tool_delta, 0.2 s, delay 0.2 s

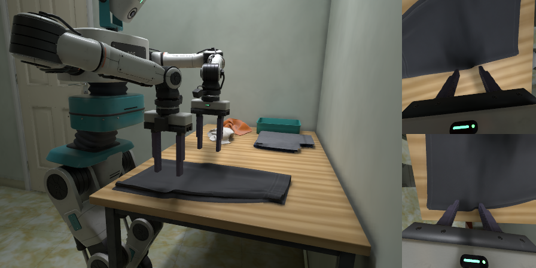R -89 271 729, 0 100 2, 92 0 -40, 60. L 33 254 925, -1 100 0, -92 -1 40, 60. Base. Camera 1120, 0 22 98, 100 -2 0

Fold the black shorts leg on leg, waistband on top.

R507535516500498500500 L526495530501500500500
